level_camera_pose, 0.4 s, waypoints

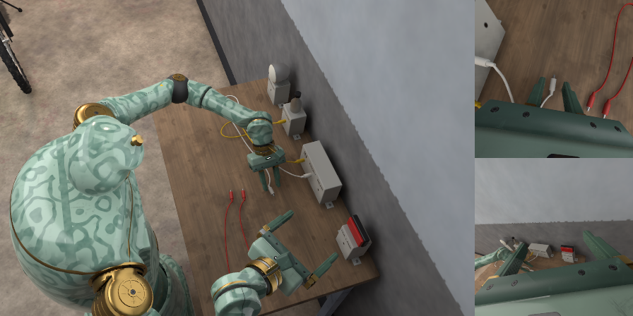R 145 792 331, 71 25 66, 67 4 -74, 110. L 112 1189 678, 20 82 -53, -94 0 -35, 34. Base. Camera 1226, 0 84 55, 100 0 0
R536698333571525566567504426110 L528797420520582447406500465034 B500500500

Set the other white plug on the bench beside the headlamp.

L528804419521583448407501464034
